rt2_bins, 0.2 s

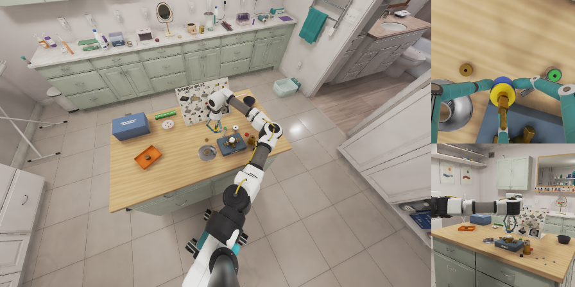R 397 -630 967, 1 0 -100, -77 -64 0, 32, tips 0 -23 199, 19 11 199, -19 11 199. Base. Head -59 58. Camera 57 -72 1838, 27 -45 -85, -85 -52 0

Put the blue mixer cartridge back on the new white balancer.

0 103 130 153 128 128 128 231 128 130 128 126 126 127 131 126 127 128 128 128 128 128
